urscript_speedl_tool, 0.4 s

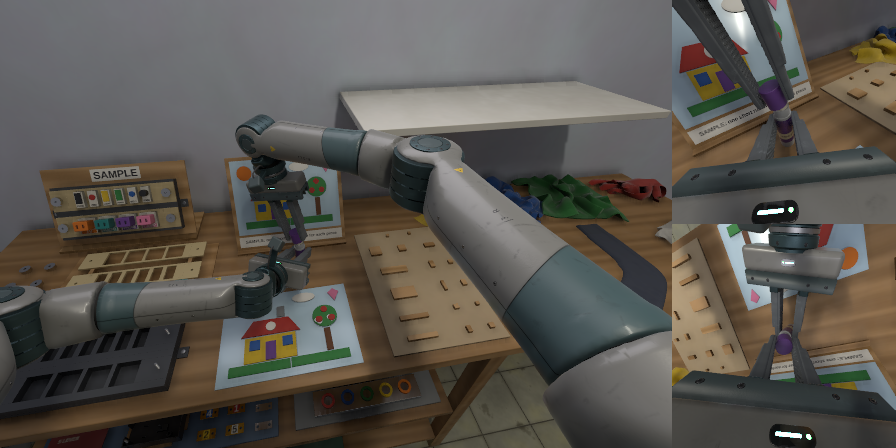R -101 487 555, 21 98 -5, -94 22 26, 28. L -92 553 561, 24 42 87, 96 0 -26, 27. Base. Head -12 39. Camera 1406, 0 63 77, 100 0 0

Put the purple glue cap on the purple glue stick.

speedl(in_tool([-0.003, -0.008, 0.011, -0.08, 0.01, 0.00]), a=5) # right
rq_move(255) # right
speedl(in_tool([0.000, 0.000, 0.000, 0.00, 0.00, 0.00]), a=5) # left
rq_move(254) # left
set_base([0.000, 0.000, 0.000])
set_head([0.00, 0.00])
